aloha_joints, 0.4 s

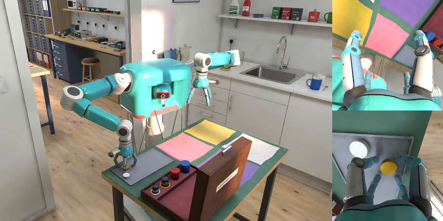R joints 51 88 -75 123 -102 65 82, 332 -399 26, -1 -1 -100, -84 54 1, 52, tips 0 -33 123, 33 0 123, 0 33 123, -32 0 123. L joints 109 35 -71 94 -68 95 79, 390 26 319, 0 0 -100, 100 -9 0, 126, tips 0 73 123, 73 0 123, 0 -73 123, -73 0 123. Torso joints 436. Base. Camera 1367 -912 847, -74 54 -41, 58 81 2
[1.903, 0.608, -1.233, 1.645, -1.187, 1.660, 1.387, 1.00, 0.000, 0.073, 0.123, 0.073, 0.000, 0.123, 0.000, -0.073, 0.123, -0.073, 0.000, 0.123, 0.893, 1.538, -1.307, 2.148, -1.778, 1.134, 1.431, 0.41, 0.000, -0.033, 0.123, 0.033, 0.000, 0.123, 0.000, 0.033, 0.123, -0.032, 0.000, 0.123, 0.436, 0.000, 0.000, 0.000]

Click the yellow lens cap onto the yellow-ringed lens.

[1.903, 0.608, -1.233, 1.645, -1.187, 1.660, 1.387, 1.00, 0.000, 0.073, 0.123, 0.073, 0.000, 0.123, 0.000, -0.073, 0.123, -0.073, 0.000, 0.123, 0.882, 1.524, -1.313, 2.137, -1.795, 1.124, 1.435, 0.42, 0.000, -0.033, 0.123, 0.033, 0.000, 0.123, 0.000, 0.033, 0.123, -0.033, 0.000, 0.123, 0.436, 0.000, 0.000, 0.001]
